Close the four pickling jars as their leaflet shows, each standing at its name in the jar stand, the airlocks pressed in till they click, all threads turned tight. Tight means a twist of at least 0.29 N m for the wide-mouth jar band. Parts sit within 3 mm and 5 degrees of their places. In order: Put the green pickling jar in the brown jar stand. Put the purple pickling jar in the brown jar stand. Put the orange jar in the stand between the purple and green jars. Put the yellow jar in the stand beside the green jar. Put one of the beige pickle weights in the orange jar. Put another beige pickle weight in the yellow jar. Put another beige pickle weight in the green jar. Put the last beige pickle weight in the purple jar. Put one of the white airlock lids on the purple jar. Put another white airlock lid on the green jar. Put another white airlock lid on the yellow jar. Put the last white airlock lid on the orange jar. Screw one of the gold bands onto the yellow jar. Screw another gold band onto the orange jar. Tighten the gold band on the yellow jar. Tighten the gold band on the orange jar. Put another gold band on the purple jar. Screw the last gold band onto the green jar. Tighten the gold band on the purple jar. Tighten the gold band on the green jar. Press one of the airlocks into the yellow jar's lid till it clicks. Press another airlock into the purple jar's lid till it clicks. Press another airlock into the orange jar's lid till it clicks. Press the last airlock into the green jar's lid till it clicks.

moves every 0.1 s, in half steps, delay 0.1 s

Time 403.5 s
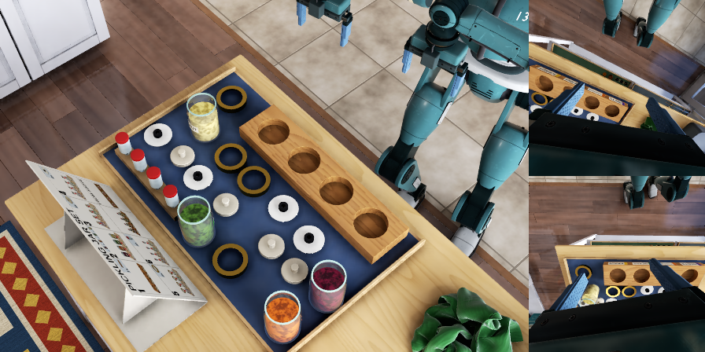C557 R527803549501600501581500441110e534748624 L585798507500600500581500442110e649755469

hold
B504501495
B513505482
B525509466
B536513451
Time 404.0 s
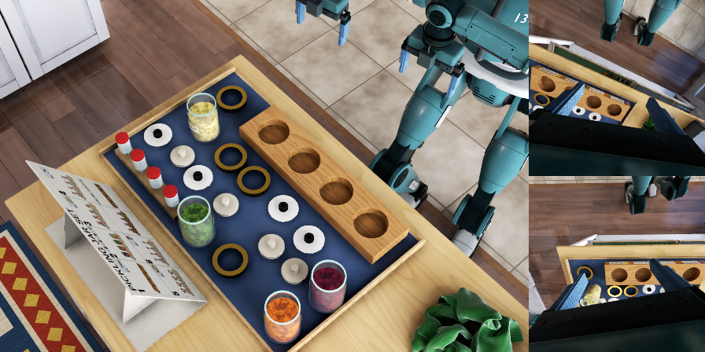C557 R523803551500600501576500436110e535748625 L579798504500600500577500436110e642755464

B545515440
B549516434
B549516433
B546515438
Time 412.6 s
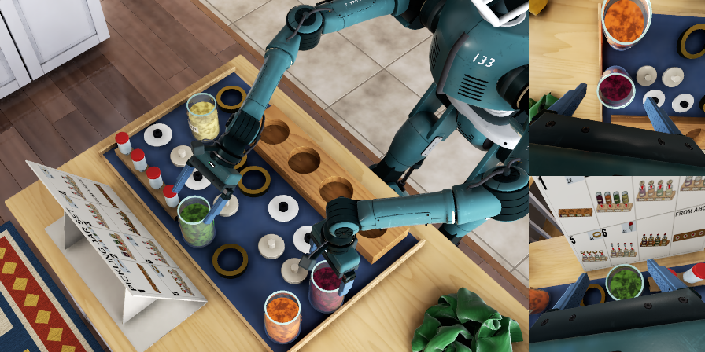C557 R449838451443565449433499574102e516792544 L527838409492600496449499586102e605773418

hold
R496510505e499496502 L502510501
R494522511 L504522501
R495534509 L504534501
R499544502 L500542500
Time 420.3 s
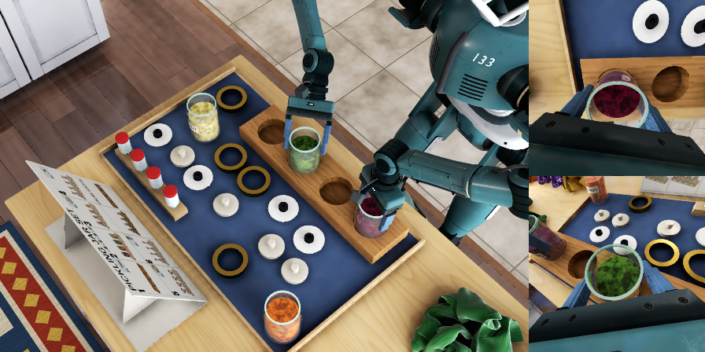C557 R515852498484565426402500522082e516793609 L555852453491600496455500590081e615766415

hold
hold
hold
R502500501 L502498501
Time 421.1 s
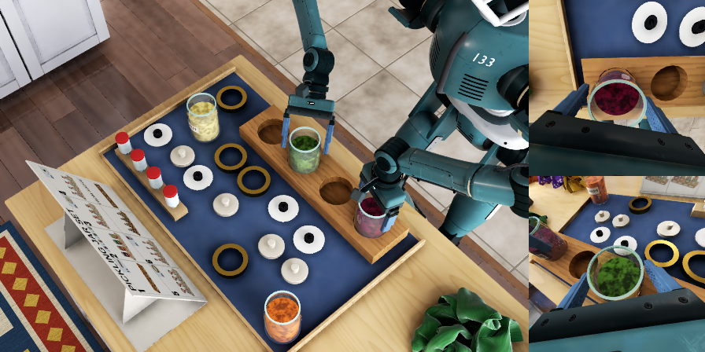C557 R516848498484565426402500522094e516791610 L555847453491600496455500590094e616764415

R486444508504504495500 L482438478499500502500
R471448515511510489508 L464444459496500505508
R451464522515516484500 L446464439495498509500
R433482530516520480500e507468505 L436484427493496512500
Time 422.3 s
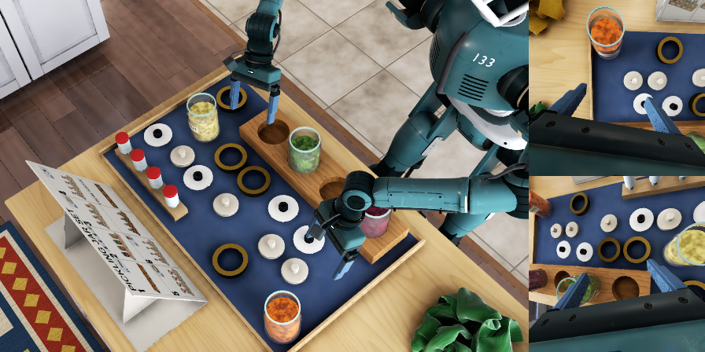C557 R479836516487589456423519561102e516778607 L521834412470594482451501587102e609769417

R424506538519528488500 L433506423492498516500
R426508538519526488500 L436508431492498516500
R428510537519526490500 L447510442492498516500
R433510535521528491500 L459512455490498515500
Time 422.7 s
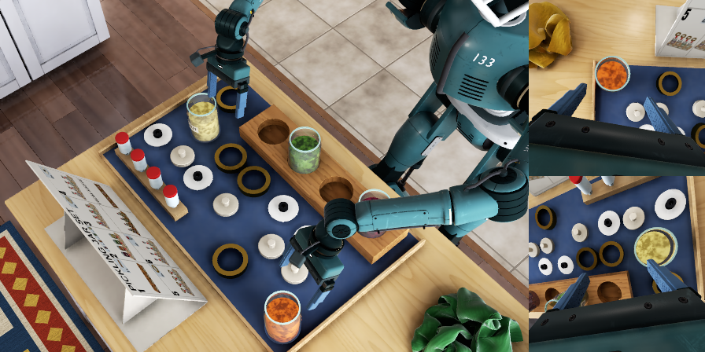C557 R461838526490596474441515579102e513777599 L506836394459588476449500586102e602777420

R444512528522530491500 L473516470490496515500
R457512522522528493500 L482518485492498514500
R472514517521528495500 L492512493496498511500
R484512513519526496500 L498504499
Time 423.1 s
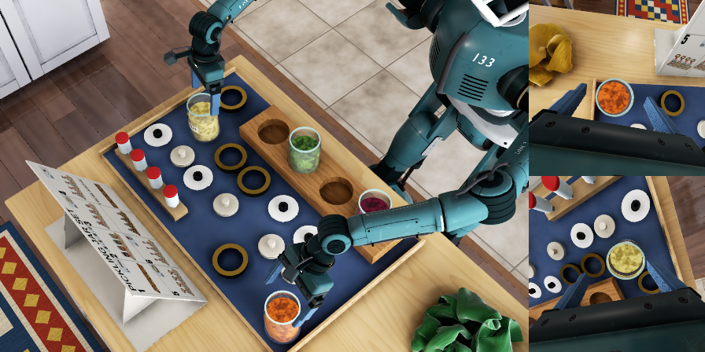C557 R452841531492599491460505592102e511777587 L502839390452582470447500585102e601780420

R493508508511518498500 L499500502499500502500
R497504503506510500500
R500502500
R500500500
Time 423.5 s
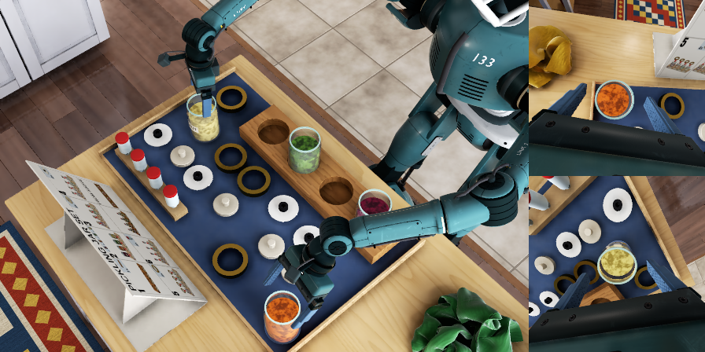C557 R451842532492600498469499595102e510777583 L502839390451582470447500585102e601780419

R500500500500500500500
hold
R500500500
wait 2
R498500499 L498500499
hold
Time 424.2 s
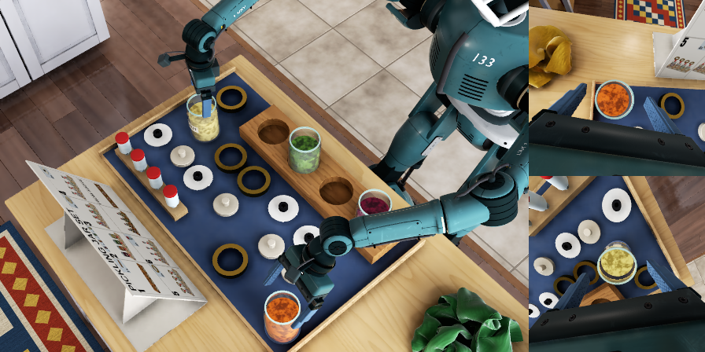C557 R451842532492600498469499595102e510777583 L502839390451582470447500585102e601780420

hold
R500502500 L500502500
R500514500 L500512500
R500528500 L498526499
R500544500 L498544499
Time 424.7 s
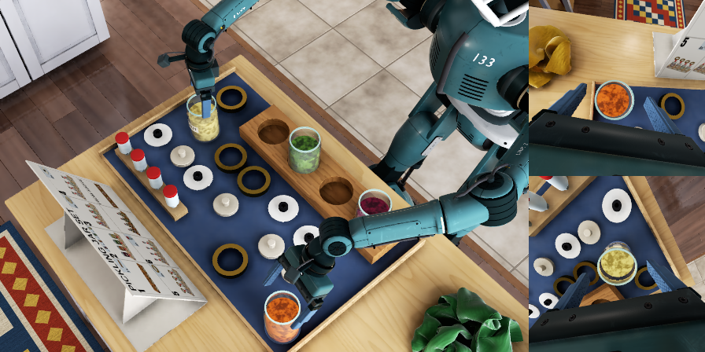C557 R450844532492600498469499595102e510779583 L502841390451582470447500585102e600782420

R500554500 L500554500
R500550500e497514492 L500550500
R498540499 L501538498
R500526500 L501526498
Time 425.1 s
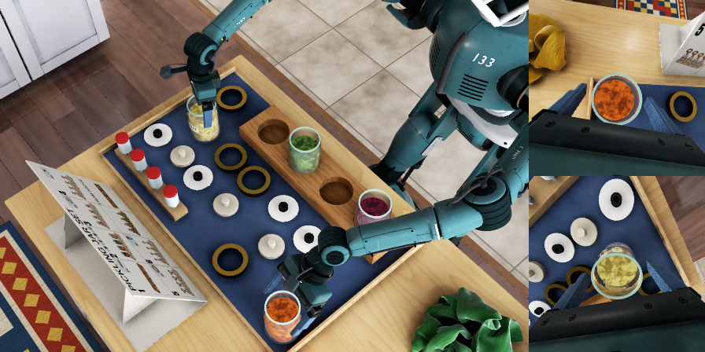C557 R450855532492600498469499595102e509782581 L501852390451582470447500585102e599787420

R502518501 L500516500
hold
R500502500 L500502500
hold
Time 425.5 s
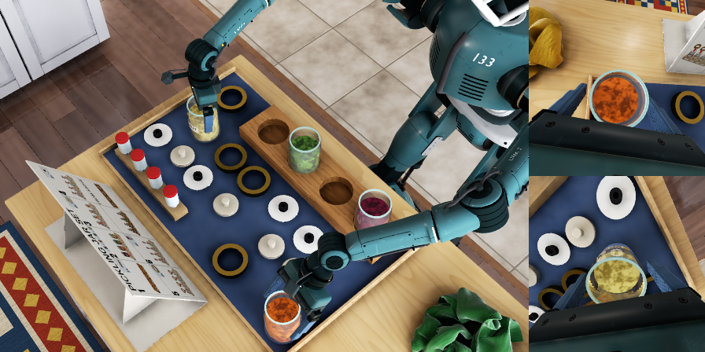C557 R451857532492600498469499595102e509783581 L501854390451582470447500585102e599788420

R500500500500500500467 L500500500500500500467
hold
hold
hold
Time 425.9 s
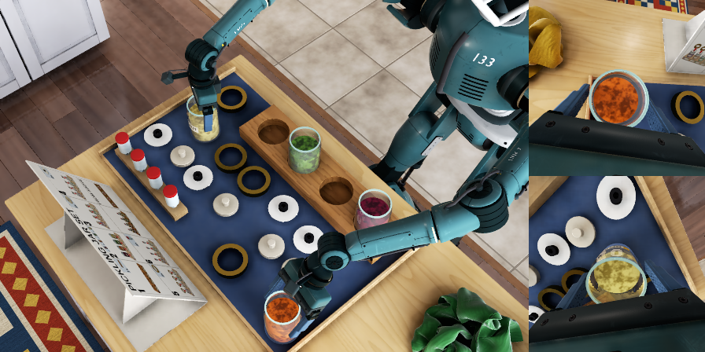C557 R450857532492600498469499595086e509783581 L501854390451582470447500585083e599788420

L500500500
hold
R500494500 L500494500
R500484500 L502482501
R504466500 L506468513e508468497
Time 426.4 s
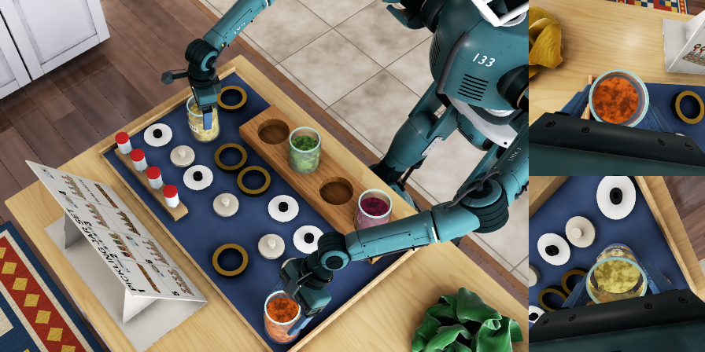C557 R450857532492600499469499595081e509783582 L501854390452582470447500585081e599788420

R514446497499498502500 L511454532
R532434495 L522450555
R555440491500498500500 L531454571
R576450486 L536462586
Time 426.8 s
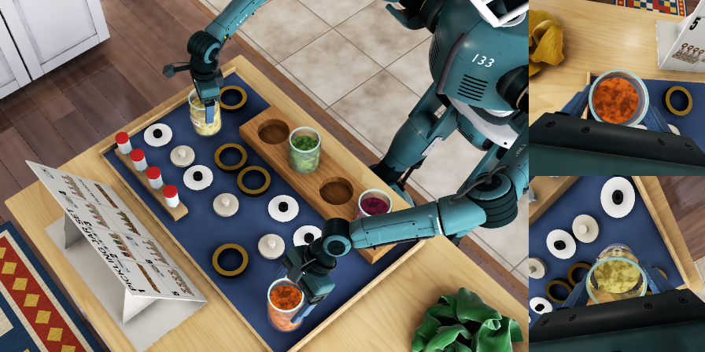C557 R457846531492600499468499595081e511776587 L505845400451582470447500585081e604777418

R587462486 L538468591
R591470485500498500500 L539472596
R594474484 L539474596500498500500
R592478483 L538478598
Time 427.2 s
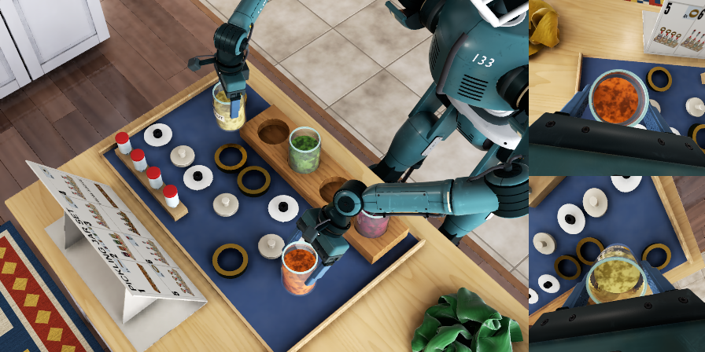C557 R473840527492600499467499594081e513771594 L512840418451582470447500585081e607767419

R589482485498498499500e510480514 L538478598e498464516
R580490487e507482509 L538480598e492466521
R566498491501498498500 L539482596e487470523
R546508492 L538488598e484474526
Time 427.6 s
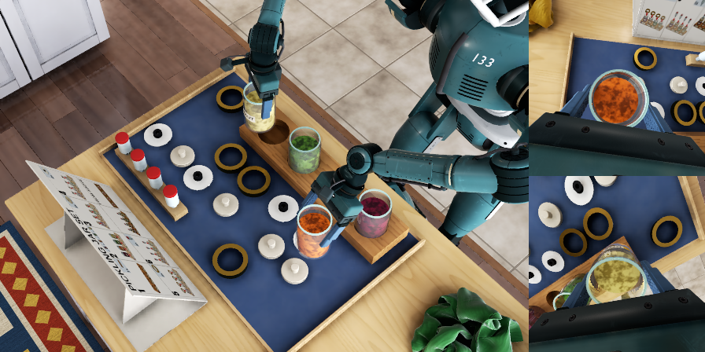C557 R491837524492600498466499594081e515768596 L520836439451582469446500584081e606760423

R526514495500498500500 L538490598e478478530
R511512498 L538492598e474482535
R504504500 L536494593e471484538
L532498580e471486538
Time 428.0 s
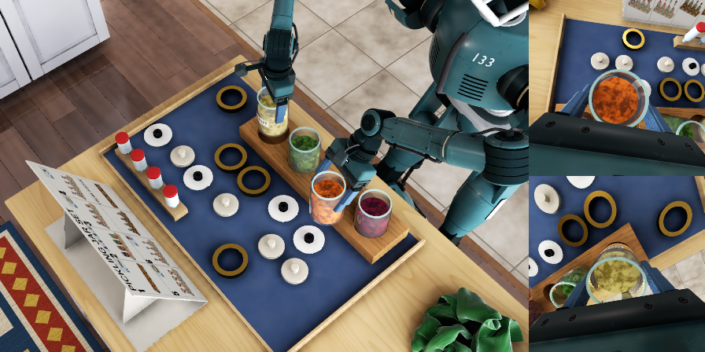C557 R496841523493600498465499594081e515769596 L529835462451582469447500585081e601756430

R500496500 L527502566
L520508550
L514510535
L508506518500498500500
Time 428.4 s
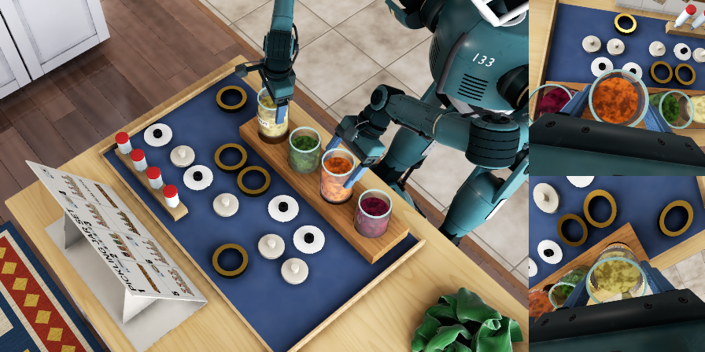C557 R496841523493600498465499594081e515769596 L534837473451582469447500585081e596756435

L505502508
L503500503
L502498501
hold
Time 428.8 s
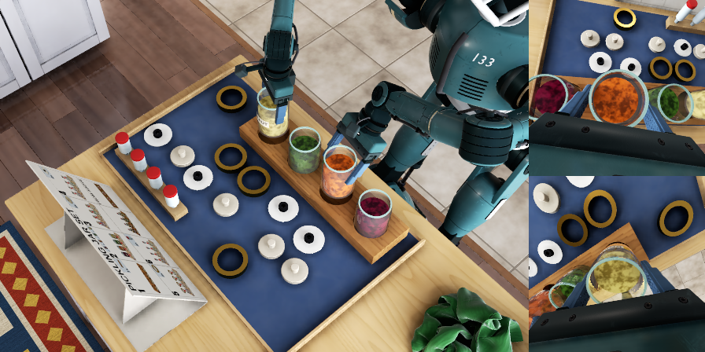C557 R496841523493600498465499594081e515769596 L534838474452582469446500584081e595756436

hold
L502496501499500502500
hold
hold
hold
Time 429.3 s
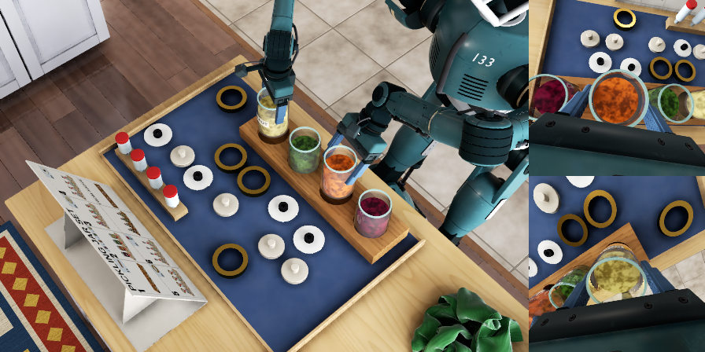C557 R496841523492600498465499594081e515769596 L534838474451582469446500584081e595756436

R503502499 L499502502
R503508499 L499510502
R502516501 L499516502
R502520501 L500520500
R502526501 L502526501
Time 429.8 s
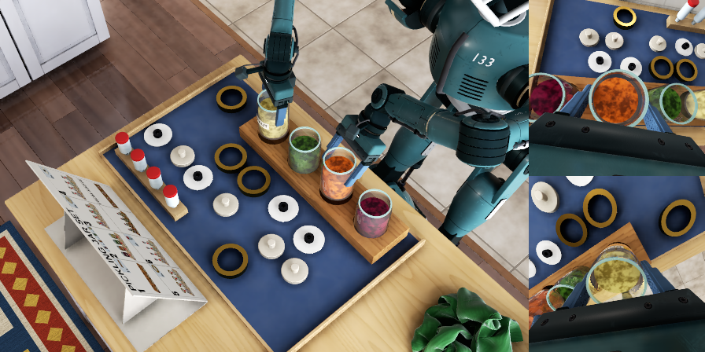C557 R496844523492600498465499594081e514770595 L534841475451582469446500584081e593759436

R502530501 L502530501
R502528501 L502528501e489512507
R502522501 L502522501
R500512500 L502514501
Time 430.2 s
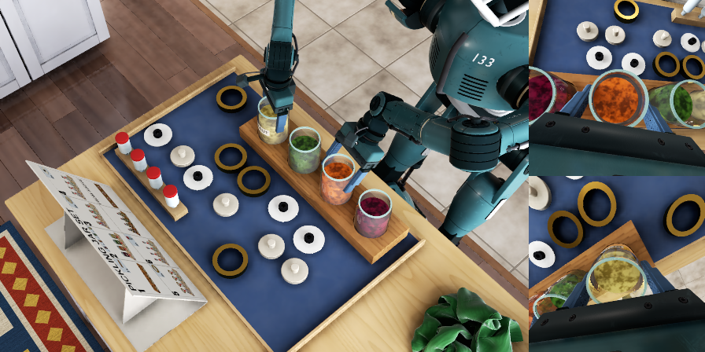C557 R496851523492600498465499594081e513773594 L533848474451582469446500584081e590762437

R502508501 L502510501
R502506501 L502506501
R502502501 L502502501
R500502500 L502504501
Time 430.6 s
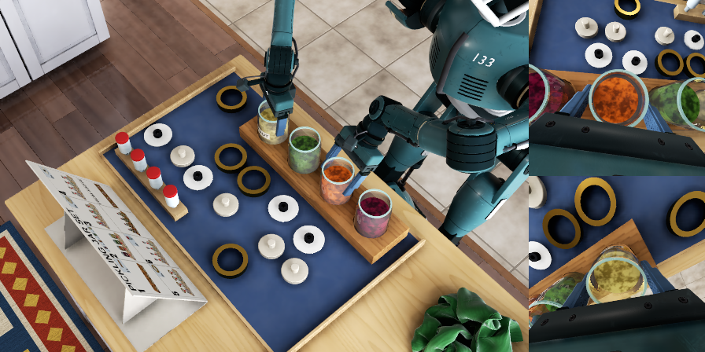C557 R496853523492600498465499594081e513774594 L534850474451581469446500584081e590763437

hold
hold
R500496500 L500498500
hold
hold
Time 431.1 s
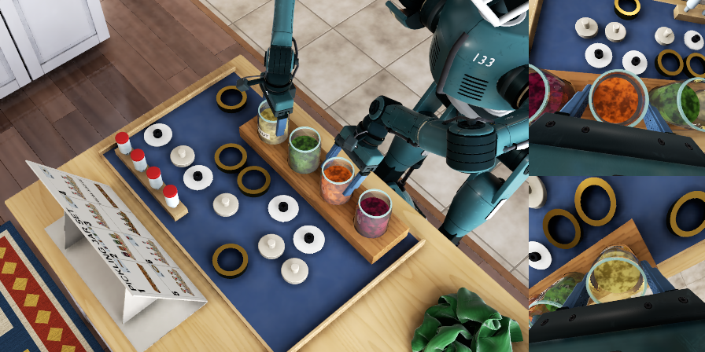C557 R496853523492600498465499594081e513774594 L534850474451581469446500584081e590763437

hold
L502496501
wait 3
R500500500500500500513 L500500500500500500513
hold
hold
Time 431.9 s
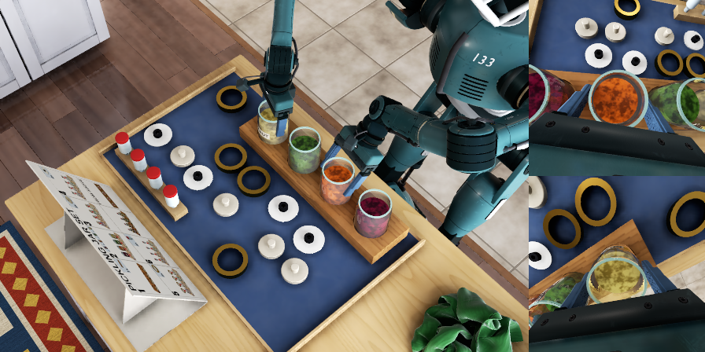C557 R496853523492600498465499593094e513774594 L533850474451581469446500584094e590763437

hold
R502498501 L500498500
R502492501 L502490501
R500480500 L502478501
R500460500 L500458500
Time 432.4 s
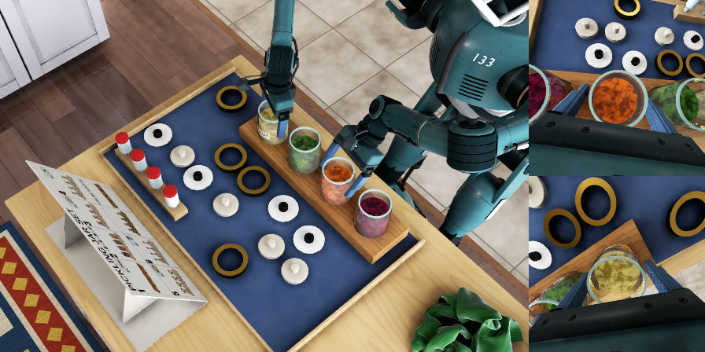C557 R496851523492600498465499594094e513773594 L534848474451581469446500584094e591762437

R496442500 L497440497
R480434497499500504500 L483434483501504498500
R459440491497500507460 L463444467501506496460e530474483
R432470483496498511460 L442478450502508494460e515500482
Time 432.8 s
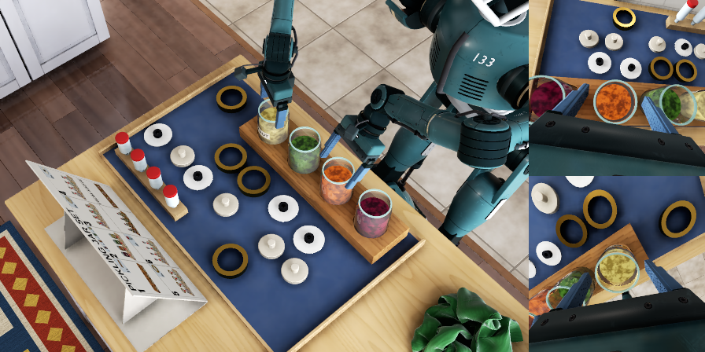C557 R492838522490599497465500594090e514769596 L530835471452582470448500585094e597756434

R412500479495498513460 L429512439503510493460e501528481
R403524478494498515460 L426538436503512493460e493544480
R406534477492498514467 L429546439502512494463e483550487
R410540479492498516500 L432554442502512494500e479554492
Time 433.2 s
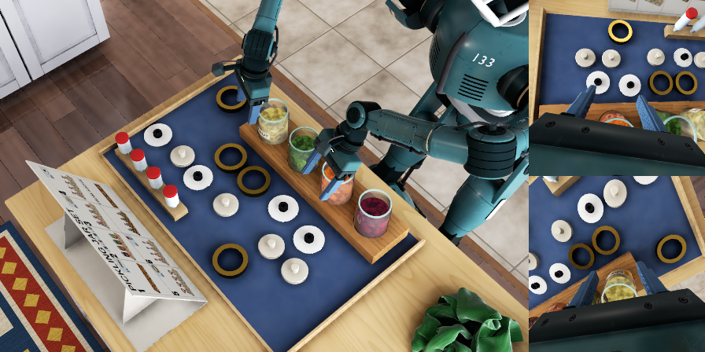C557 R472841518480598492463500593054e512772589 L515841458454585476455501589058e595764431

R412546479494498517500 L433556445502514494500
R411550481494498517500 L437556446502514494500
R412548479492498516500 L442552450502512494500
R415546481492498516500 L451544460504512495500
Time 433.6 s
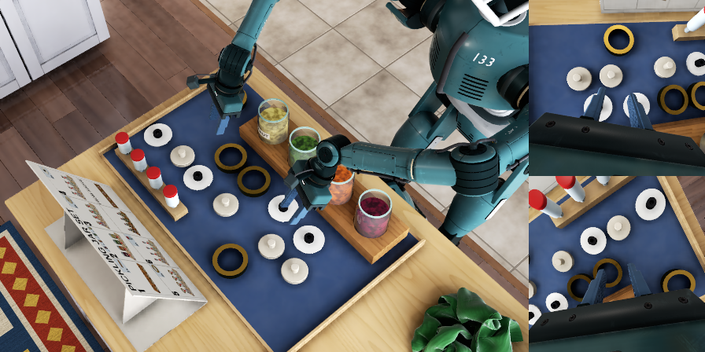C557 R453851514469594488462500592039e510779581 L501852446457588482464502593039e590777431

R423544482494498517500 L462536471504512495500
R435538484494498517500 L474528479502514494500
R447530487494498517500 L485522490501512496500
R463522490494498517500 L493512495503508499500
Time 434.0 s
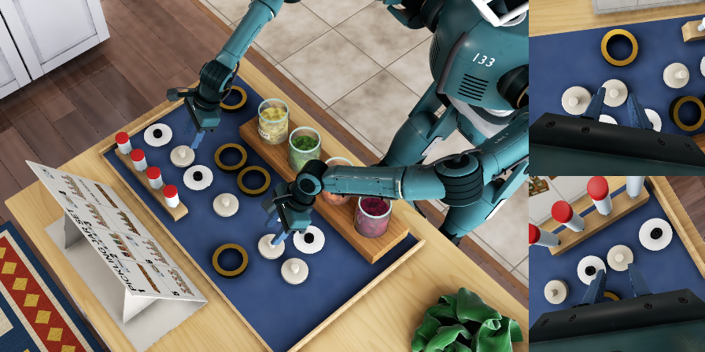C557 R440859511460590484460499592039e509787574 L495858441459590487472501596039e587786433

R477516493494498515500 L498506499
R491510496494500511500 L500500500500502500500
R498506499 L500500500
R500502500499500502500
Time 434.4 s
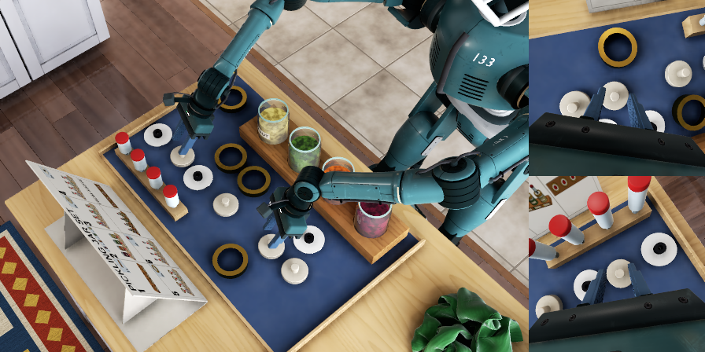C557 R436862510452585480460499592039e509789574 L495860441459591489475500597039e587787433

hold
R500500500
hold
R500502500 L500502500
R497514501e501498492 L500514500
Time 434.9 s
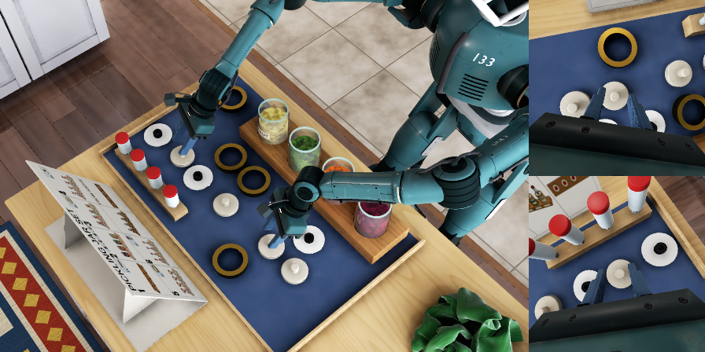C557 R436862510452585480460499591039e509789574 L495860440459591489475500597039e587787433

R497526501e501508492 L500526500
R498532499 L500532500
R500534500 L500532500
R500522500 L499524502
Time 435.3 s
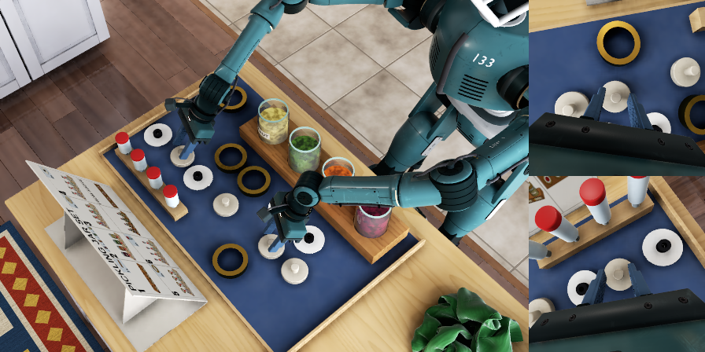C557 R435869510452585480460499591039e509792572 L495867440459591489475500597039e586791433

R500514500 L500516500
R500506500 L500508500
hold
hold
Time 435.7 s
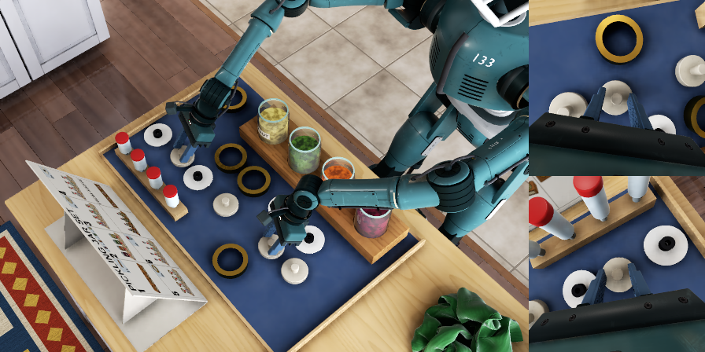C557 R435870510452585480459499591039e509793572 L495868441459591489475500597039e586792434

R500500500500500500469 L500498500500500500469
hold
hold
hold
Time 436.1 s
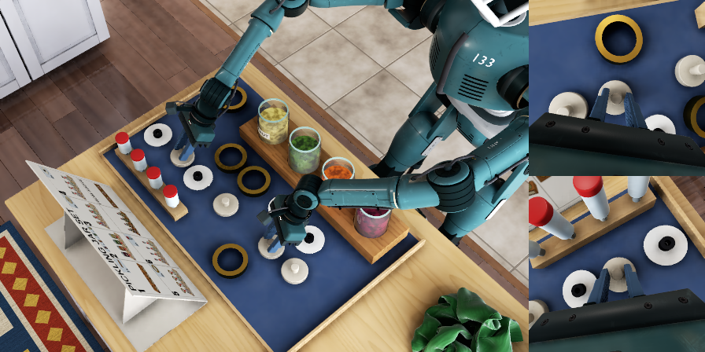C557 R435870510452585480460499591019e509793572 L495868441459591489475500597019e586792434

hold
hold
R500498500 L500498500
R504488501 L500488500
R510476502 L502474501
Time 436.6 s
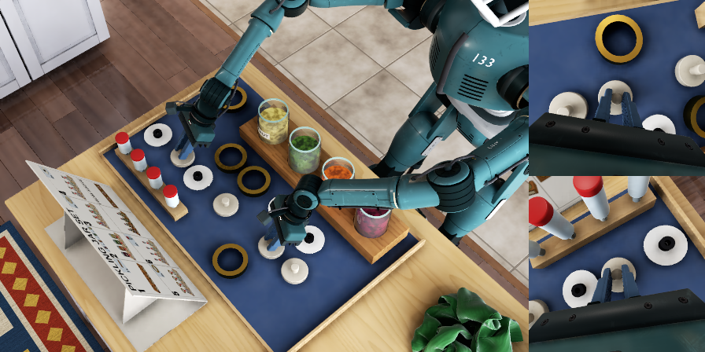C557 R436869510452585480459499591018e509792572 L495866440459591489475500597018e586791434

R528462506 L508454507
R549454512500502500500 L518440515
R566444517 L531428527500502500500
R577438518500502500500 L544424536e529428481
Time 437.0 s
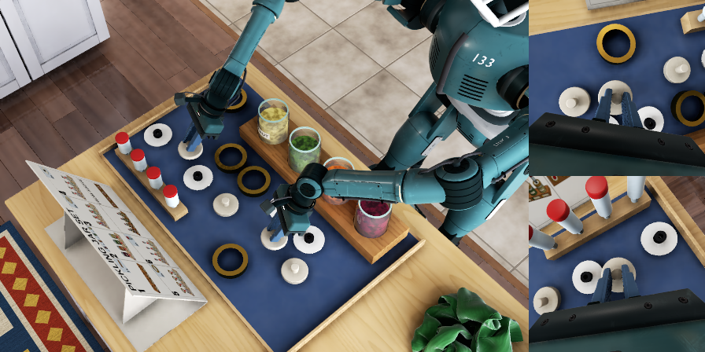C557 R447858513451585480461499592018e509784581 L499853445458590490476500597018e590782430

R581432518 L552426543e529428485
R583430518501502498500 L557428547
R583428518e518454548 L558430550
R583428518500502500500 L560432550501502498500
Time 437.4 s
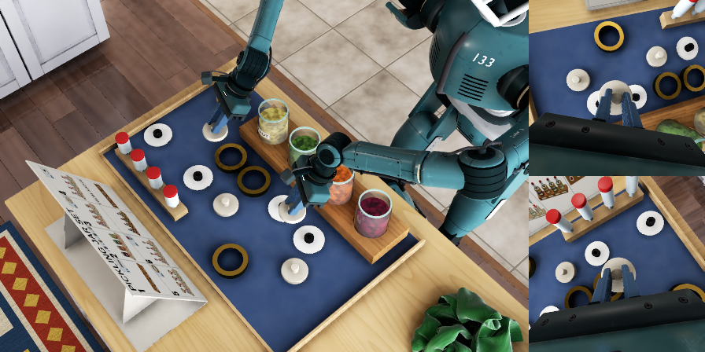C557 R463845516451585481462499592018e513773594 L510839454458590490476500597018e597768427

R583430518 L563436554
R585434519501502498500 L562442556
R585440519 L562450556500500500500
R581450518e520474527 L561458553
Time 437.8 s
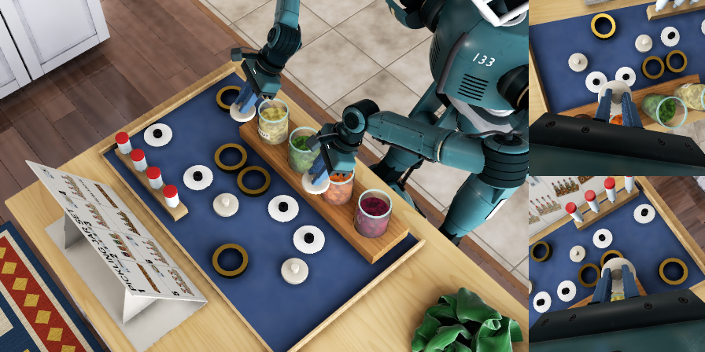C557 R483829520451585481463500593018e517768603 L525826467458590490477500597018e603757427

R571464516500502500500 L555472546
R559480514 L545488538501502498500e512476509
R541496509501502498500 L531502527
R526506505501502498500 L517508517
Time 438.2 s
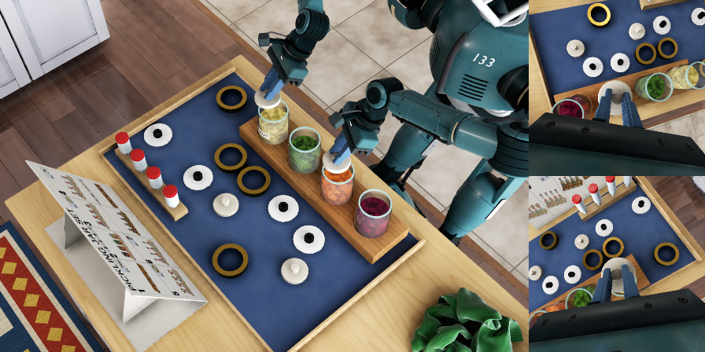C557 R494826522451585481464500593018e520765606 L534823474458590491478500597018e606752428

R513506500 L508508507
R504504500 L503506503
hold
hold
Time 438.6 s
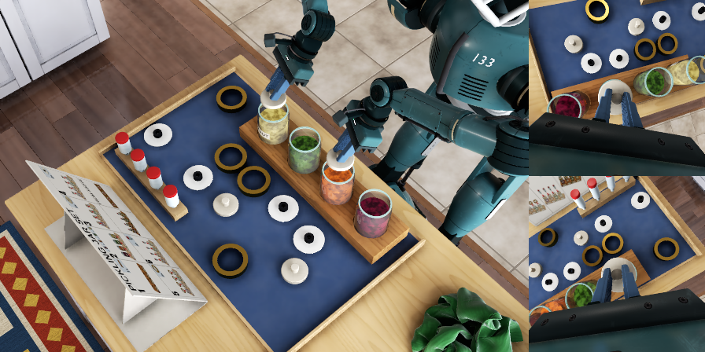C557 R495827522451585482464500593018e520765606 L534824475459591491478500597018e606752428

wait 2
R500514500 L500512500
R500528500 L500526500
R500538500 L499538502
R500542500 L499544502
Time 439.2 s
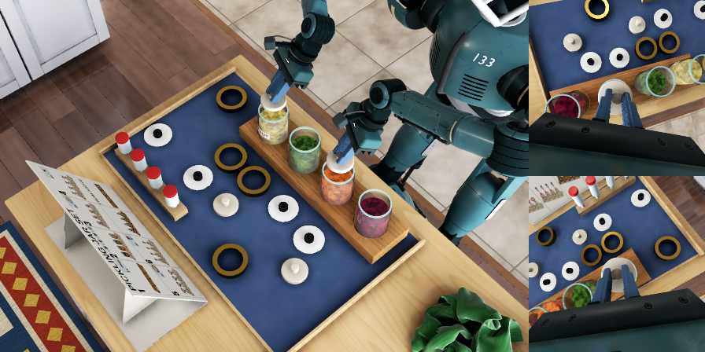C557 R495832522451585482464499593018e518767605 L534829475459591491478500597018e604754428

R500546500e492510486 L500548500
R500546500e492512488 L501546498
R500538500e491522495 L500540500
R502532501e491534496 L500532500
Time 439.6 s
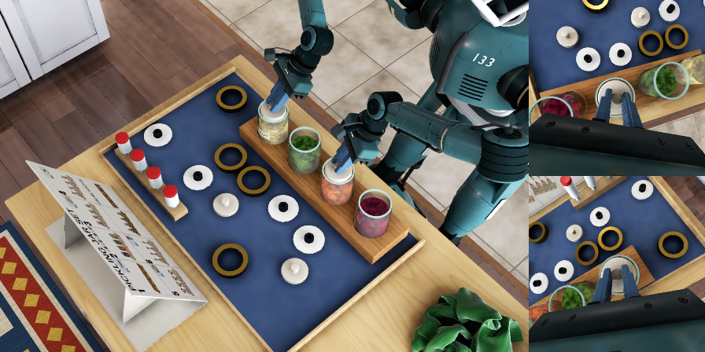C557 R495842522451585482464499593018e517770603 L534839475459591490478500597018e600759428

R499524502 L500524500
R499518502 L502518501
R500512500 L502512501
R500508500 L500508500
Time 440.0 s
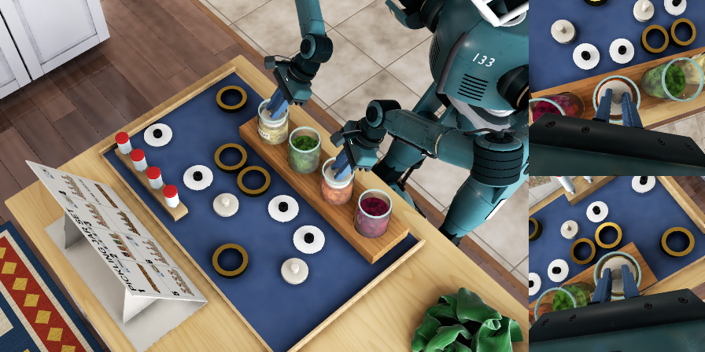C557 R495846522451585482464499593018e515774603 L534844475459590490478500597018e599761428

R500504500
hold
L500504500
hold
R500500500 L500500500
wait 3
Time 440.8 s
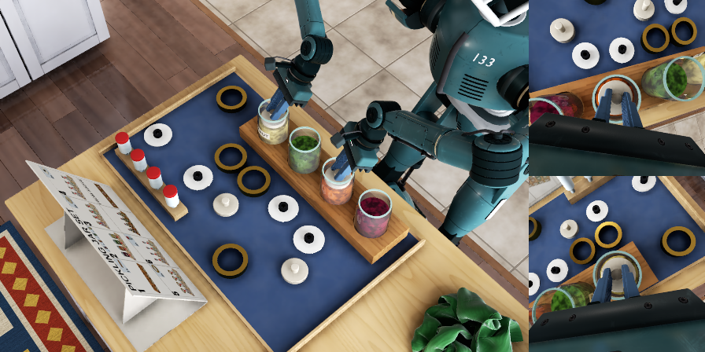C557 R495846522451585482464499593018e515774603 L534844475458590490478500597018e599761428

R500500500500500500513 L500500500500500500513
hold
hold
hold
